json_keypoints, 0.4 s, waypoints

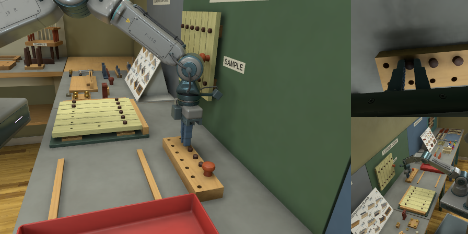R 699 11 855, 0 -1 -100, 22 -98 1, 14. Base. Camera 581 -662 1212, 11 92 -38, 99 -10 5
{"arm": {"points": [698.8, 11.6, 974.9, 695.4, 27.3, 854.8, 702.7, -5.8, 855.1]}, "base": [0.0, 0.0, 0.000]}

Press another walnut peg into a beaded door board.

{"arm": {"points": [698.8, 11.7, 983.8, 697.0, 20.8, 863.8, 701.4, 0.9, 863.9]}}
